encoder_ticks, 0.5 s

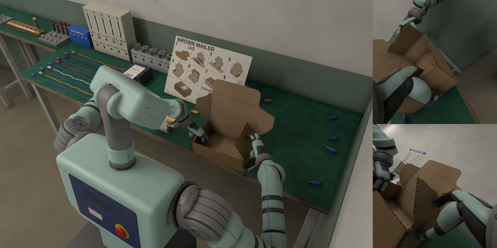R joints 16 36 -13 108 75 -32 -7, 528 -163 94, 44 54 -72, 68 32 66, 70, tips 12 -1 105, 17 81 105, 3 81 105. L joints 67 46 -72 90 101 -50 -14, 499 62 17, 1 0 -100, -23 97 0, 4, tips 12 -32 102, 19 -47 103, 4 -50 103. Torso joints 236. Base. Camera -280 -434 1037, 59 42 -70, 54 -84 -5
2229,2456,1900,3273,2902,1685,1965,70,12,-1,105,17,81,105,3,81,105,2810,2568,1227,3072,3201,1484,1892,4,12,-32,102,19,-47,103,4,-50,103,236,0,0,2048

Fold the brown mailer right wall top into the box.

2312,2525,1844,3239,2987,1583,2008,70,13,-1,105,18,80,106,3,80,105,2803,2559,1223,3061,3198,1488,1884,0,19,-63,85,16,-30,94,4,-45,101,235,0,0,2048
